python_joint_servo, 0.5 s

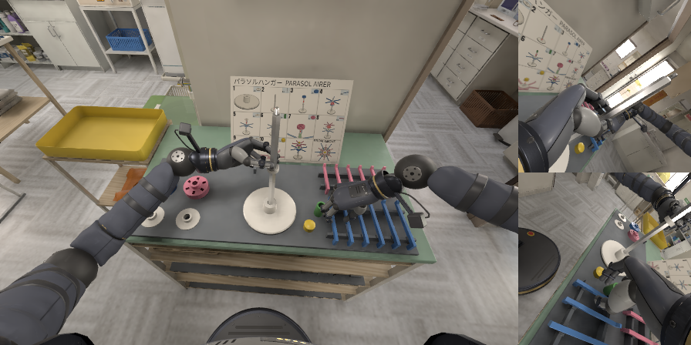R joints 52 69 -71 114 100 -54 -53, 403 -222 86, 0 0 -100, 7 100 0, 30, tips 15 24 124, 23 70 125, 6 69 125, -10 41 66, -22 39 60. L joints 31 29 -40 97 119 -46 19, 472 -31 247, -51 -86 0, -86 51 1, 10, tips 14 -35 124, 24 -59 126, 5 -60 125, -10 -43 56, -22 -41 51. Torso joints 722. Base. Head 0 51. Camera 127 0 628, 63 0 -78, 0 -100 0
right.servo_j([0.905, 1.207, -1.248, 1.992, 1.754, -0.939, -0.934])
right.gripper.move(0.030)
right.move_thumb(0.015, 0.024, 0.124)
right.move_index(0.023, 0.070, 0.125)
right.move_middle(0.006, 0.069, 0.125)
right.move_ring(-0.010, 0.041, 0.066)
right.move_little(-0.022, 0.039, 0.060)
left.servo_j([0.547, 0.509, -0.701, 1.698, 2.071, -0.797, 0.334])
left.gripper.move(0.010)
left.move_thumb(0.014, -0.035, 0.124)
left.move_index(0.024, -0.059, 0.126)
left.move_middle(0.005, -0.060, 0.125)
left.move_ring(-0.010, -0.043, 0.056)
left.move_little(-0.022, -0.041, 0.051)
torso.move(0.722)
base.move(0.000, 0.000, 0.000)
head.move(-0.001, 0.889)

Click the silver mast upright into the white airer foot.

right.move_index(0.024, 0.069, 0.125)
right.move_little(-0.021, 0.040, 0.060)
left.servo_j([0.540, 0.504, -0.699, 1.690, 2.073, -0.802, 0.322])
left.gripper.move(0.000)
left.move_thumb(0.018, -0.062, 0.112)
left.move_index(0.021, -0.044, 0.120)
left.move_middle(0.005, -0.045, 0.118)
left.move_little(-0.021, -0.041, 0.051)
base.move(0.000, 0.000, 0.001)
